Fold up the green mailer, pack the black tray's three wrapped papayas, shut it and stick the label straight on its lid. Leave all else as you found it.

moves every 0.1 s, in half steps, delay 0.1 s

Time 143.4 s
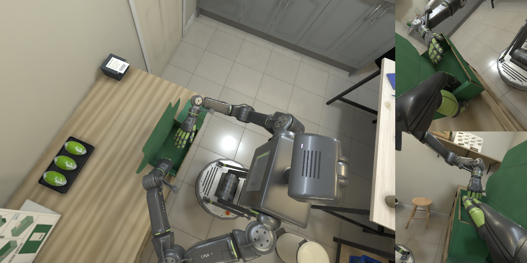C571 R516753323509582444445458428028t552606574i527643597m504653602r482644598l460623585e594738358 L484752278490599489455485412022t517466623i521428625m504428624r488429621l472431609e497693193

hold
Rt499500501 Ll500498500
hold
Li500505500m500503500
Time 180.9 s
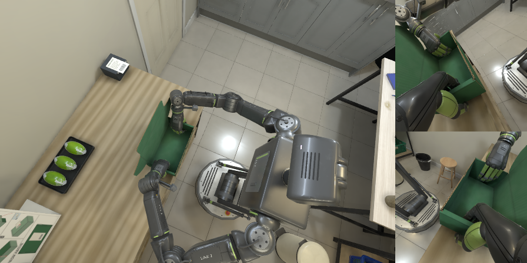C571 R507754341533594506466518408013t514530623i516557625m504558625r487558621l470557610e569716365 L483753278503599490471491405015t515470624i521441624m504438625r488438622l472436609e498695192

Rt501503501i505500500m499500500r500496501l502499499 L500506502510506494500t501490497i500503499m500501499
Rt502508499i504497499m500499499 Lt500501500i500498500m500501500
R510526502497502489500r500499500
R507522504497500495500t501505499i501498500m500499500r500498499 Lt499504502m500498501r500504500l500503500
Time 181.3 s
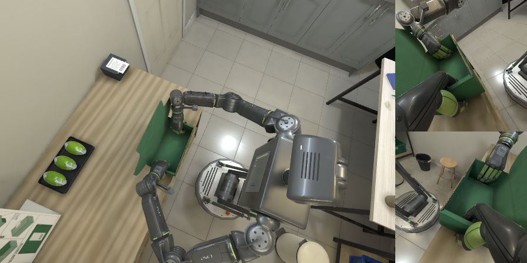C571 R507754341532594506467517407010t515532623i520556624m504558624r487556622l472557609e569716365 L483754278506600495468498405011t515466623i521441625m504439625r488438622l472436609e499697191

R507518506497498503500t500502500i501500500 Lt500497500i500501500m500499500r500501500l500499500
R505512505495498511500t500501500r500499500 Lt501492498i500504499m500501499r500499500l500499500
R505506503495498513500t500499500i500501500m500501500 Lt500501500i500499500m500501500r500498500
R503500503496498517500t500498501
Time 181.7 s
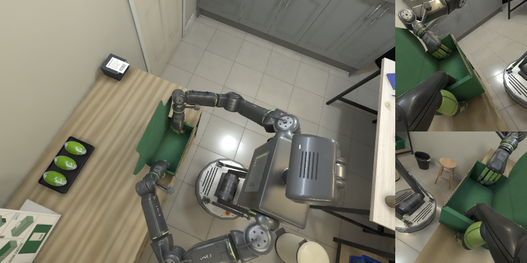C571 R506755341524597505468513406009t516533623i521557624m504558624r487555621l472556609e571717366 L482755278507600495468497405009t515465624i521441625m504438625r488439622l472436609e499697191

R501494502498500518500t500497501i499501501m500501501 Lt500504501i500497501
R502494500499500512500t500499501i500502501m500502501r500502500l501501501 Lt500502500
R502494499499500506500i500504501m500503501r500508501l500507500 Lt500500501
Rr500507500 Lt500499500i500501500
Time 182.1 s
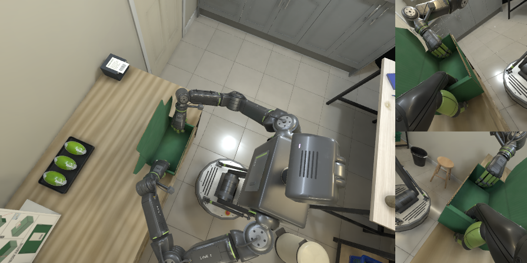C571 R506754342514599504468508406013t515531624i521559625m504560625r487557622l472557609e576719368 L483754278506600495468497405015t515468624i521438626m504438625r488438622l472436609e499697191

Ri500502500l500506500
Rr500501499
Rt499501500
hold
R504498499 L504498499
hold
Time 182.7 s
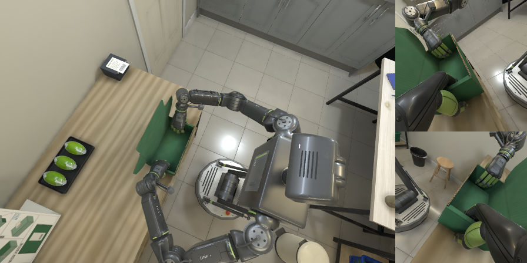C571 R506754341514599503467508406015t515532624i521561625m504562626r487563621l472564609e576720368 L483754278507600495468497405013t515467624i521439625m504438625r488438622l472436609e499697191

R502498499
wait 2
Rt500505500i500495500m500494500r500495500l500495500 Lt500495500i500505500m500505500r500505500l500505500
hold
Rt501500500i500494500m500494500r500495500l500494500 Lt500495500i500506500m500505500r500505500l500505500
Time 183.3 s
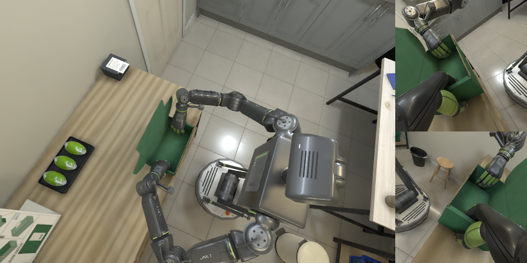C571 R506754341514599503467508406013t515532624i521561626m504560626r487562621l472563609e576720368 L483754278507600495468497405011t515466624i521440626m504439625r488439622l472437609e499697190

Rt500498500i500494500m500494500r500495500l500494500 Lt500500499i500506500m500501500r500500499l500505500
Rt501506499i500498499m500498499r500493500l500494500 Lt500497499i500502499r500501499l500506500
Rt501512497i499496498m500498498 Lt501492498i499503498m500502499r500502499l501501500
Rt502517495i499494497m501497497 Lt501485495i499505497m500503498r500501500l501502499
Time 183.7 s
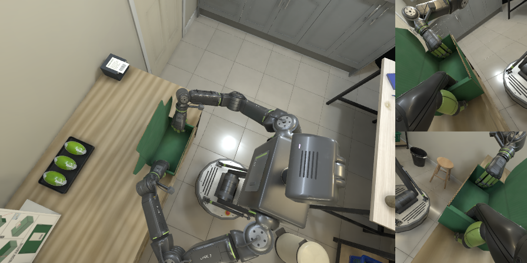C571 R506754341514599503467507406007t515533625i521555626m504555626r487554622l472555609e576720368 L483754278507600495468497405007t515466625i521445626m504442626r487442621l472443610e499697191

Rt501515495i499493497r501497499 Lt502482494i499507497m500504498r500501500l501502499
R502490500t501515495i500492497m500495498r501496498l501499500 L502492499t501484495l501502499
R502476500m500495498 L502476499r500502499
R498468489500498500500 L501468488
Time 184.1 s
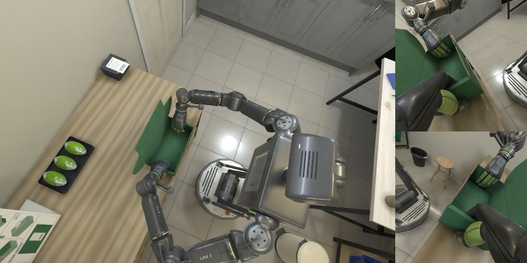C571 R506752341514599503468508406005t515535624i521555625m504555625r487554622l472553610e576719368 L483752278507600495468497405005t515464624i521445625m504443625r487442622l472443609e499696190

R493474471 L499474469500496500500l501501500
R485484453500496500500 L498484450500494500500
R480492440500492500500 L495492435500492500500
R477496435500492500500 L495496429500492500500
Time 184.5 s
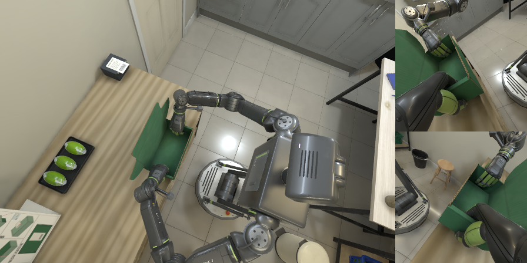C571 R503749334514599504471507405005t515535624i521555625m504555625r487553622l473553610e573718366 L482749270507600495470497405005t515464625i521445625m504443625r487442621l472442610e500694185

R477496435500494500500 L495498429500492500500
R479498435500492500500 L494498431500490500500
R478498437500492500500 L496498431500490500500
R479498435500492502500 L496498431500492500500r501502499l500502499
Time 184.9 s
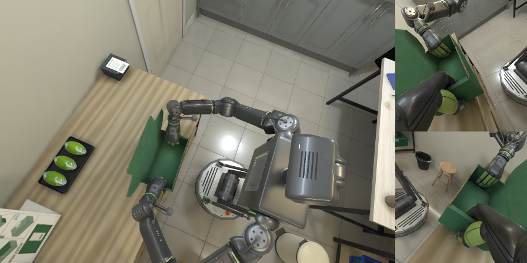C571 R498749320514599504477508403005t515535624i521555625m504555625r487553622l473553609e565718358 L480749255507600496477497403005t515464625i521445625m504443625r487442621l472442610e506692172

R477498435500494502500e464482471 L494496431500492500500
R479498435500494500500e463474473 L494496433500492500500
R478496437500492500500i499493498m500497499r501496498l500499500 L496496433500492500500
R478498437500492502500 L496498433500490500500
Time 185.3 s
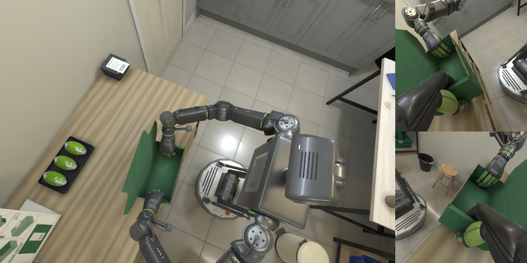C571 R492748306514599505482508402005t515535624i521555625m504555625r487553622l473552609e557715351 L479749240507600496482498402005t515464625i521445625m504443625r488442621l472442609e513689162

R477498435500492502500 L496498431500490500500
R478496439500492502500 L497496436500492500500
R483498444500494500500 L495496443500492502500
R486498455500496500500e477476468 L497498454498494500500
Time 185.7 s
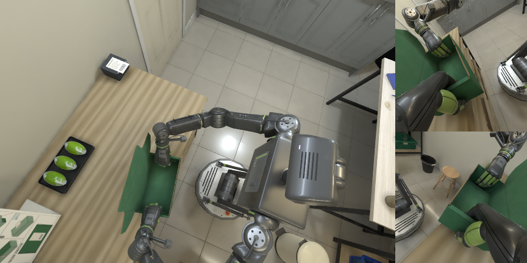C571 R487749292513599506489508401005t515535624i521555626m504555626r487553622l472552610e549711341 L477749225508600497488498401005t515464625i521445625m504443625r488442621l472442609e521686154

R491496469500496502500e482476481 L500496467498496500500
R496496483e489484487 L500496482500496500500
R499498494
L502498499
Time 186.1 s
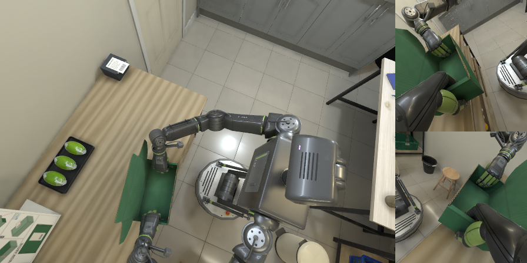C571 R484748286513599506491508401005t515535624i521555626m504555626r487553622l472552610e545707335 L477749219508600497491498400005t515464625i521445625m504443625r488442621l472442609e524684151

hold
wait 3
R503496503
R503496505
hold
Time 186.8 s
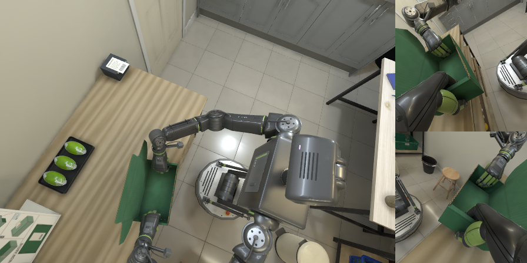C571 R484748286513599506491507401005t515535624i521555626m504555626r487553622l472552610e546707335 L477749219508600497491498400005t515464625i521445625m504443625r488442621l472442609e524684151

R503498503
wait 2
B500504494
B501512483
Rm500497499l501499499 B501520471
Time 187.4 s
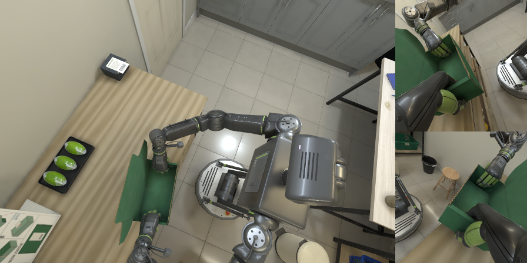C571 R484748286513599506491507401005t515535624i521555626m504555626r487554622l472552610e546707335 L476749219508600497490498400005t515464625i521444625m504443625r488442621l472442609e523684151

L499500496 B502528460
B503536450
Lt502486495i500506498 B504542442
B505546435
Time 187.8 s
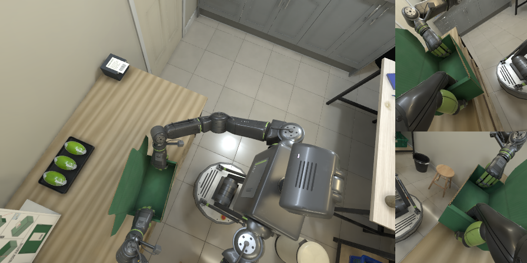C571 R482748290514599504477507403005t515535624i521555626m504555626r487554622l473552609e550707329 L465749225507600496477498403005t515464625i521444625m504443625r488442621l472442609e499684151

B506550429
B506553424
B506554421
B506554422
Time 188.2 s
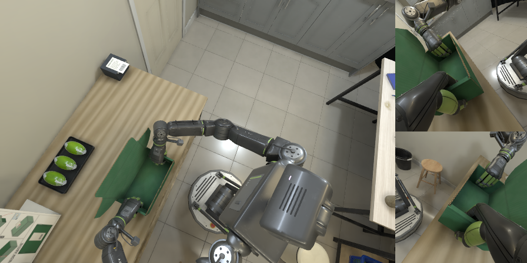C571 R480748296514599502459508409005t515535624i521555626m504555626r487554622l473552609e554707322 L451749235507600494459498409005t515464624i521444625m504443625r488442621l472442609e474684155

B506554423
B506551427
B506547432
B505543439
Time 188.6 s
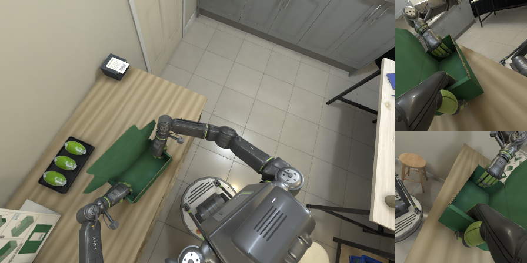C571 R479748303514599499439508421005t515535624i521555626m504555626r487554622l473552609e557707312 L437749250505600493439498421005t515464624i521444625m504443625r488442621l472442609e441684168

B503537448
B502530458
B502522468
B501514479
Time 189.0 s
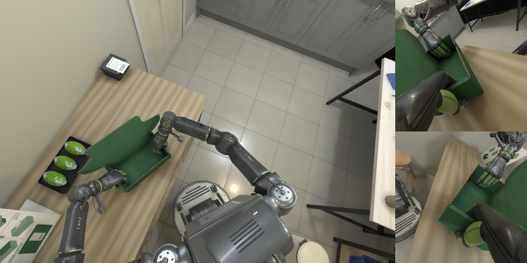C571 R479748309514599496427508432005t515535624i521555626m504555626r487554622l473552609e558707304 L428749264504600492426498432005t515464624i521444625m504443625r488442621l472442609e417684183

hold
hold
hold
hold
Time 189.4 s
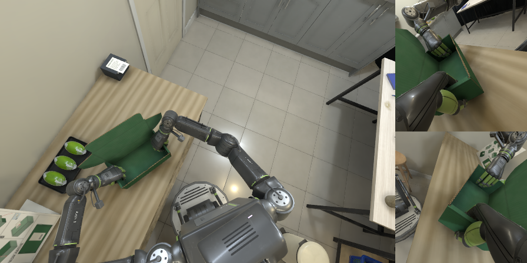C571 R479748310514599496425507434005t515535624i521555626m504555626r487554622l473552609e558707304 L428749267504600492425498434005t515464624i521444625m504443625r488442621l472442609e415684185

hold
hold
Rt500515495i500494497m500498499r501495497l499500500
hold
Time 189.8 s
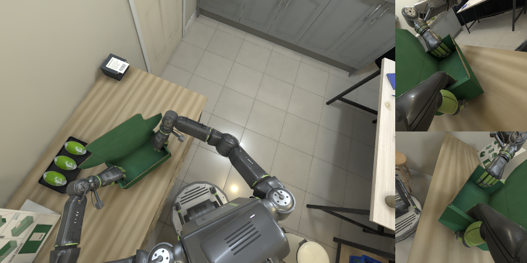C571 R479748310514599496425508434005t515535624i521555626m504555626r487553622l473552609e558707303 L427749266504600492425498434005t515464624i521444625m504443625r488442621l472442609e415684185

hold
hold
R514502512500504500500i500494498r501496498l501499500e508494508 L510502519500502500500
R523510524500506500500e521492515 L514508534500506500500
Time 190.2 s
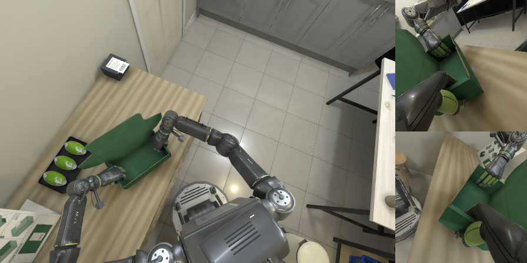C571 R479748310514599496425508434005t515535624i521556625m503555626r488554621l472552609e558707303 L428749266504600492425498434005t515464624i521444625m504443625r488442621l472442609e415684185

R520516521500506502500 L511516530
R509520506 L505520512
R503518497 L502518499
R501512494 L501512496
